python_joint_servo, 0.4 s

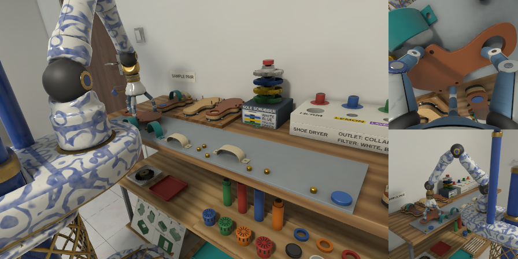R joints -34 33 2 113 -2 33 1, 407 245 42, 0 0 -100, 81 59 0, 117, tips 0 -68 147, 57 32 146, -58 33 147. Torso joints 541. Base. Camera -159 -640 370, 66 64 -40, 66 -74 -10
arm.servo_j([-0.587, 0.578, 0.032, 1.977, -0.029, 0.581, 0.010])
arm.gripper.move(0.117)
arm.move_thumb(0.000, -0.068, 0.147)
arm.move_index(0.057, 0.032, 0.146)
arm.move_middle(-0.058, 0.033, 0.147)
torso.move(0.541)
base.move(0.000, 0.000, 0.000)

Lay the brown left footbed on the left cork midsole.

arm.servo_j([-0.282, 0.480, 0.127, 2.113, -0.099, 0.547, -0.469])
arm.gripper.move(0.102)
arm.move_thumb(0.000, -0.055, 0.149)
arm.move_index(0.039, 0.022, 0.147)
arm.move_middle(-0.039, 0.023, 0.148)
